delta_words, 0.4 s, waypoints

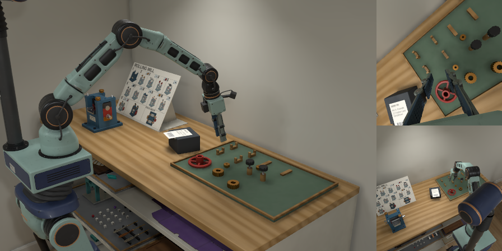R 127 693 1695, 20 96 17, 31 11 -95, 39. Base. Camera 830, 0 36 93, 100 1 0

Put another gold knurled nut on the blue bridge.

R right 135 down 30 near 91 tipnear 3 ccw 21 tipright 8 B500500500
